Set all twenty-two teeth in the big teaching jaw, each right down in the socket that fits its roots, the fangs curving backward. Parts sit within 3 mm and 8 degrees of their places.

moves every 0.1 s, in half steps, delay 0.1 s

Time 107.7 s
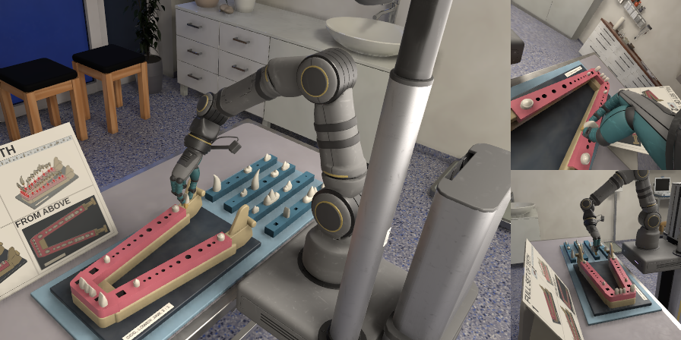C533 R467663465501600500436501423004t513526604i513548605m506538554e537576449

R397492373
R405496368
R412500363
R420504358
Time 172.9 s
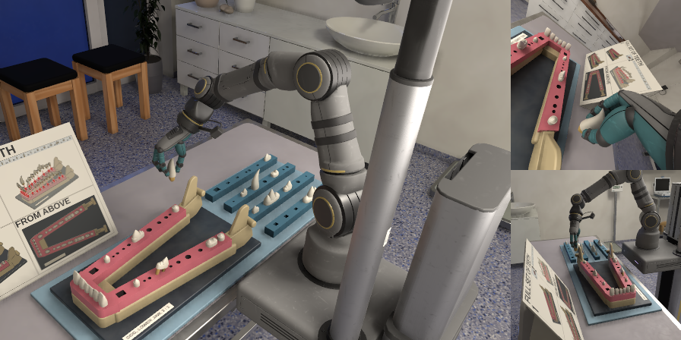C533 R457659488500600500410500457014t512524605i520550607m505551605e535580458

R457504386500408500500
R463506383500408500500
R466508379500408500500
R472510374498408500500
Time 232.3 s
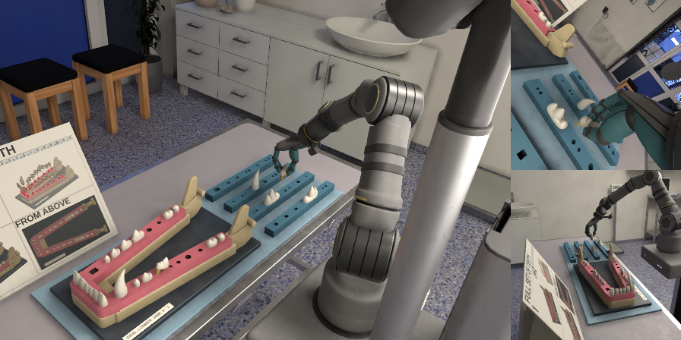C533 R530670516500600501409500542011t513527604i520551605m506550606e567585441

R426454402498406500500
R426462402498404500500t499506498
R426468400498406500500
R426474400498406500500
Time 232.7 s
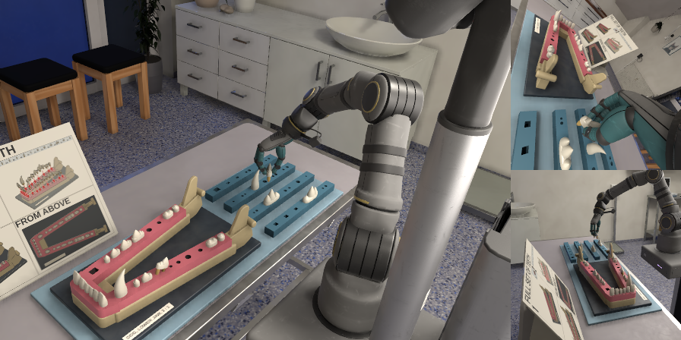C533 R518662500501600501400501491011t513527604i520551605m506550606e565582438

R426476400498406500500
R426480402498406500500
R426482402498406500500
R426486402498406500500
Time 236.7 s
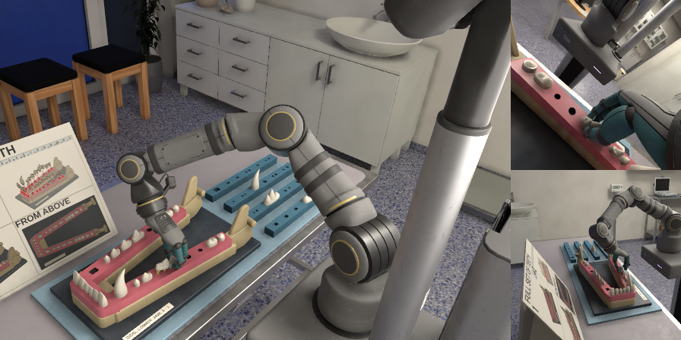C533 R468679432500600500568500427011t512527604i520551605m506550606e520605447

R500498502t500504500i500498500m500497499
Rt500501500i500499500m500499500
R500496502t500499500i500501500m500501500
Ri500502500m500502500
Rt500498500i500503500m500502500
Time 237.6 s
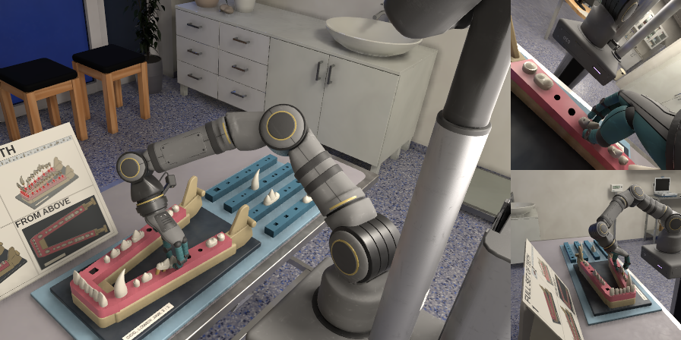C533 R468677432500600500568500427019t512523604i520555605m506555606e521604447

R534428534500534500500
R557430556500558498500t501496500i500505500m500504500
R573442572500574498500
R582458581500584498500
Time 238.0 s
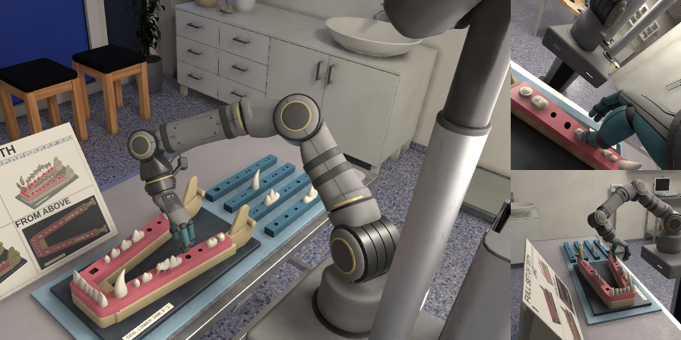C533 R472667437500600500556500417026t512520604i520559605m506560605e529597447

R586468587500588500500t500498500i500501500
R588476587500590500500
R588482587500590500500
R588486587500590500500
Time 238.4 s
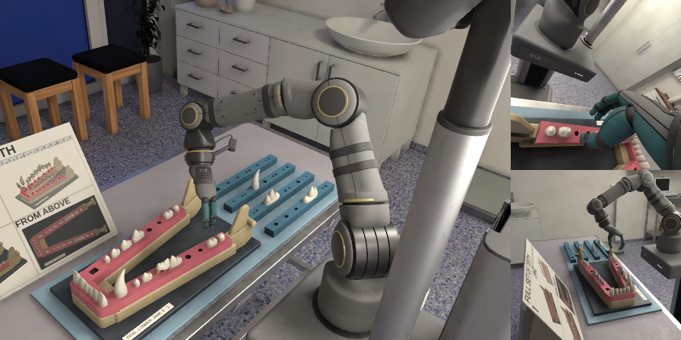C533 R486661450500600500510500401033t513517604i520562605m506562605e546587444

R586490587500590500500
R586492587500590500500
R586496587500590500500
R586498587500590500500
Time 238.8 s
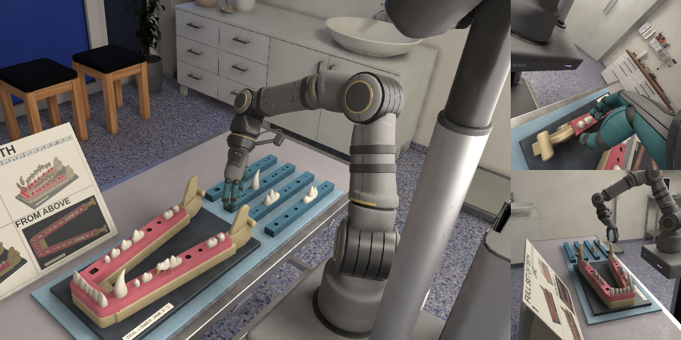C533 R500659465500600501459500409033t513517604i520562605m506562605e557581437

R588502587500590500500
R588504587500590498500
R588506587500590500500
R586510587500590500500
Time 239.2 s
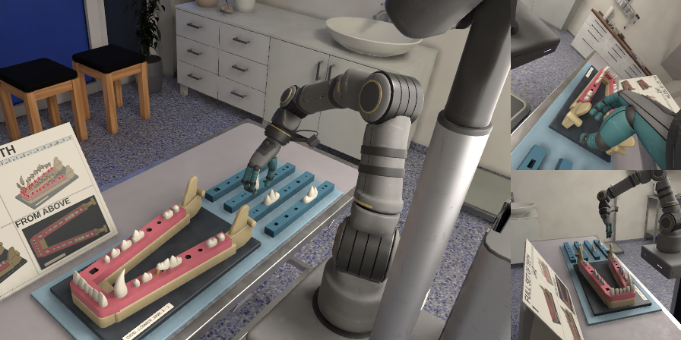C533 R515659479500600500419500441033t513517604i520562605m506562605e563579432

R586512587500590500500
R586518587500590500500
R586522587502590500500
R586530587502590500500
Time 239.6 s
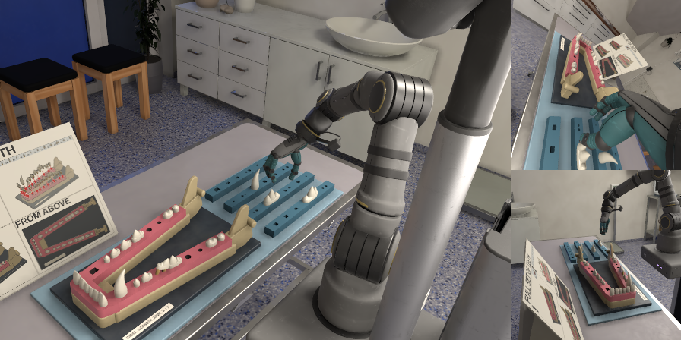C533 R529661493500600500401500489033t513517604i520562605m506562605e566579430

R584536587502588500500
R582550585502586500500
R577564578502580498500
R557570558502560498500
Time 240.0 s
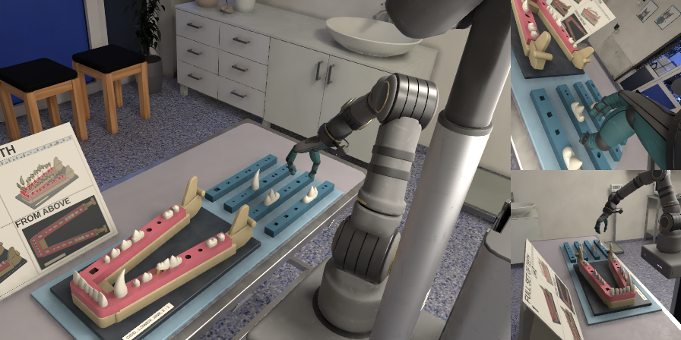C533 R544666507500600500408500539033t513517604i520562605m506562605e570580432

R536566536502538498500
R516546518500518500500
hold
hold
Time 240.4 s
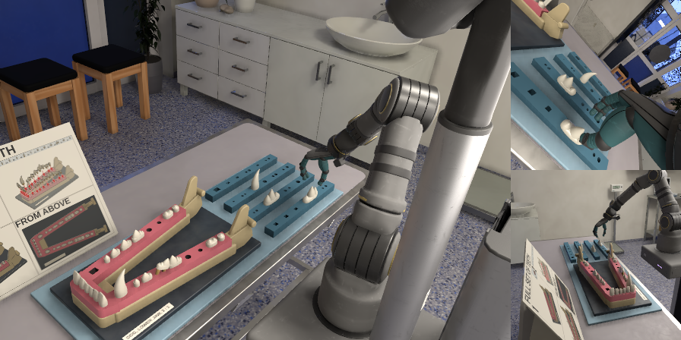C533 R552677515500600500422500563033t513517604i520562605m506562605e573584438

hold
hold
hold
R498516498
R496534498502502500500e517514512
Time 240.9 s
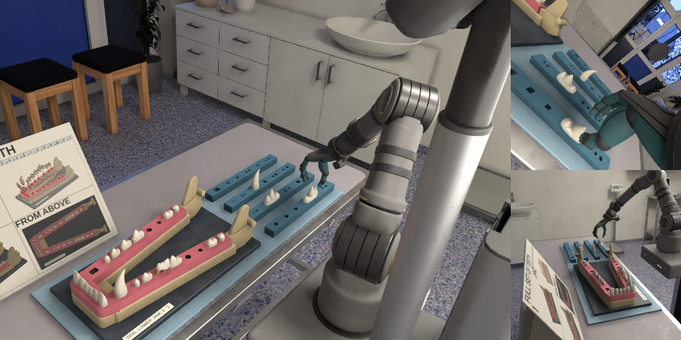C533 R552678515500600500423500564033t513517604i520562605m506562605e573584438

R496548498e522520518
R498550498e523522522
R498544498500500500500e518520520
R498536500t500503500i500497500m500497500
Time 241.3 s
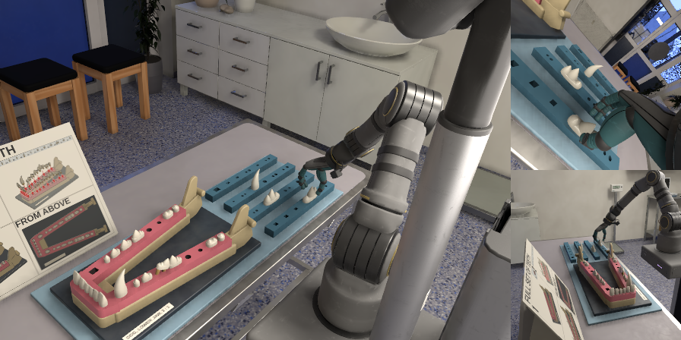C533 R551685515500600501423500564033t513517604i520562605m506562605e576587441

R498526500t500505500i500495500m500495500
R498516500i500495500m500495500
Rt500504500i500494500m500495500
Rt500504500i500494500m500495500
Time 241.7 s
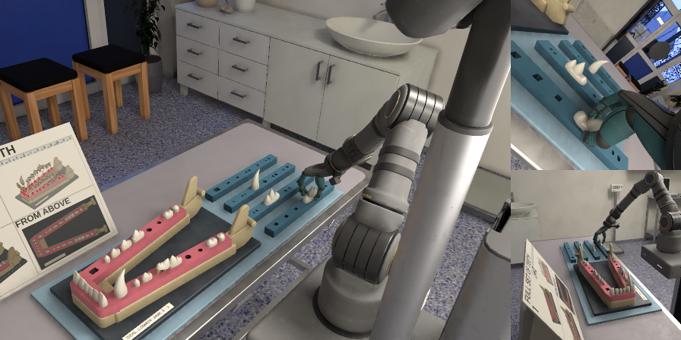C533 R551690515500600500423500564024t513521604i520557605m506558605e578589443

Ri500494500m500495500
Rt500501500i500498500m500495500
Rt500502499i500498499m499499499
Rt500507498i499496498m499498498
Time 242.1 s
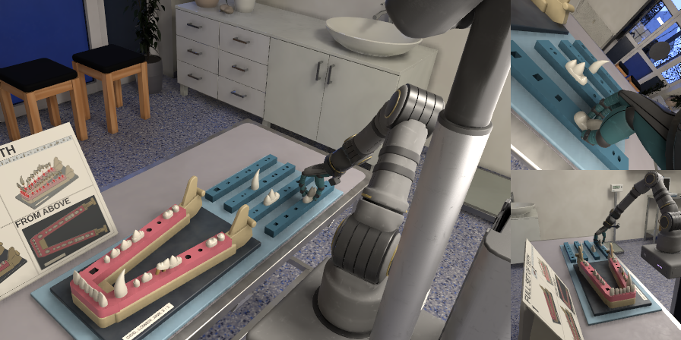C533 R551690515500600501423500564019t513522605i520554606m506554606e578589443

Rt501509498i499495498m499497498
hold
R500500502m500496499
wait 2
R500480500t500508498
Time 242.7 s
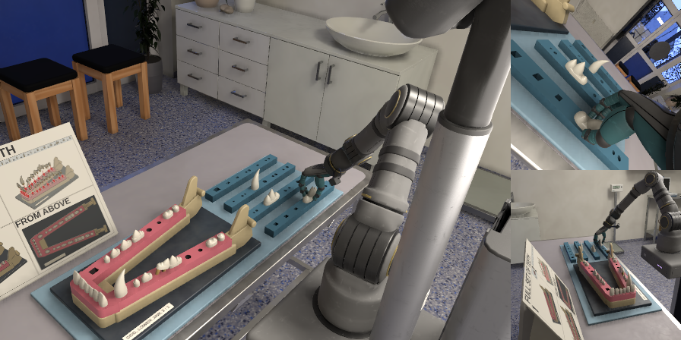C533 R551690515500600501423500564018t513523604i520553605m505554605e578590443

R498456498500498500500
R489426489500488500500
R475408477500472500500
R455406457500448498500
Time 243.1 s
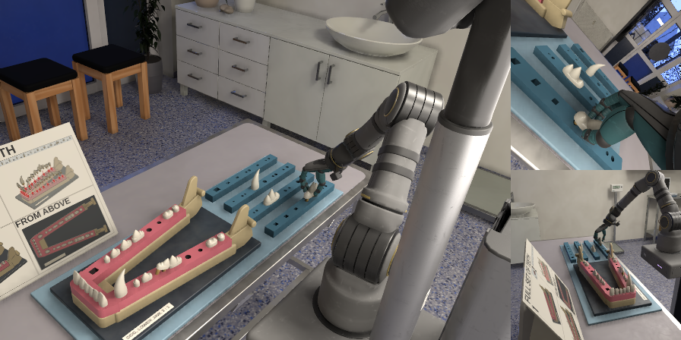C533 R551684514500600501422500563018t513523604i520553605m505554605e576587441

R437416439498428498500
R425430428498414498500
R423440422498408500500
R421446420498406500500
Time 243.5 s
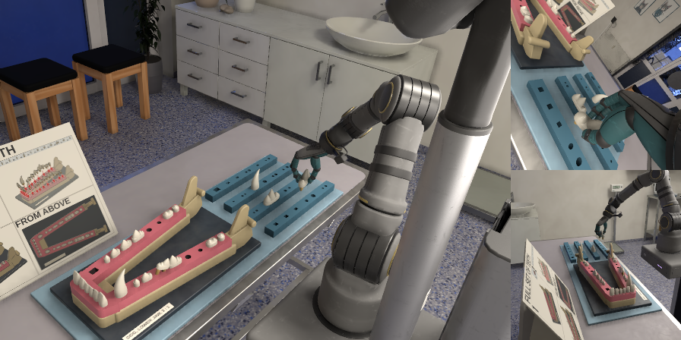C533 R542670506501600501406500533018t512523604i520553605m505554605e571581434

R421452420498404500500
R421458420498404500500
R421462420498404500500
R421466420498404500500
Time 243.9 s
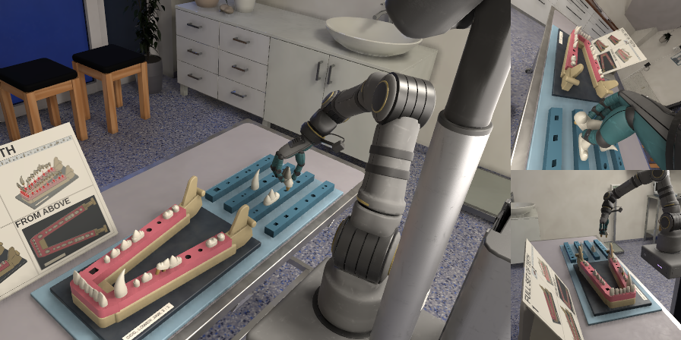C533 R529662493501600501402501480018t512523604i520553605m505554605e567580432

R419468421498404500500
R419472421498406500500
R421474420498406500500
R421478420498406500500
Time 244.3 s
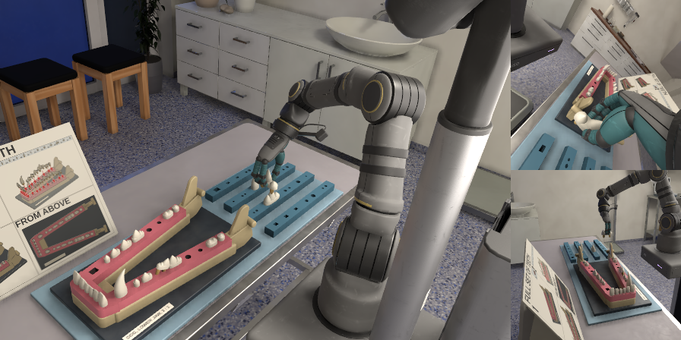C533 R514656478500600501431501427018t512523604i520553605m505554605e562580435

R423482422498406500500
R421488422498406500500
R421492422498408500500
R421498420500408500500
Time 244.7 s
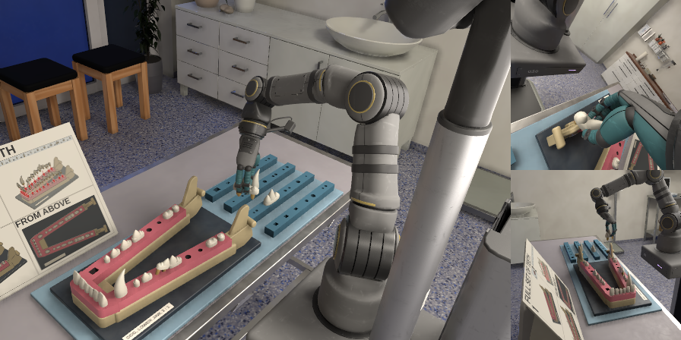C533 R503653467500600500472500404018t512523604i520553605m505554605e557582438

R421504420500408500500
R421516420500408500500
R423530422500408500500
R427556428500414500500
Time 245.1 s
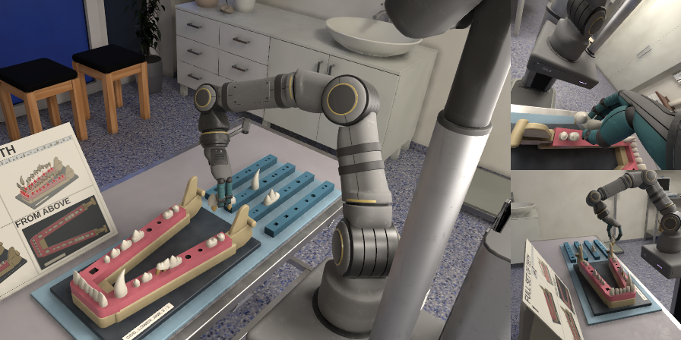C533 R490653454500600500525500403018t512523604i520553605m505554605e547587443

R436580435500424500500
R457588455500446500500
R475580475500470502500
R493552491
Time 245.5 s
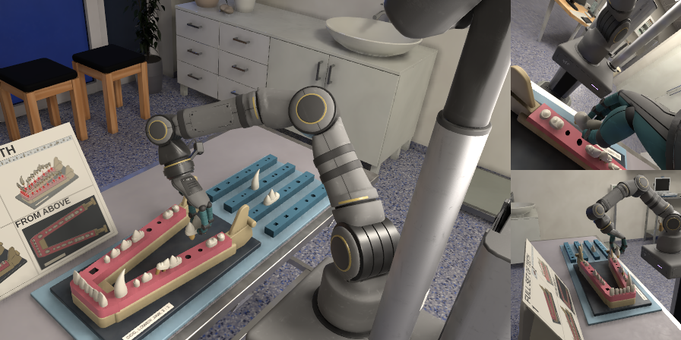C533 R479665443501600500565499424017t512523604i520553605m505554605e532595447

hold
hold
hold
hold
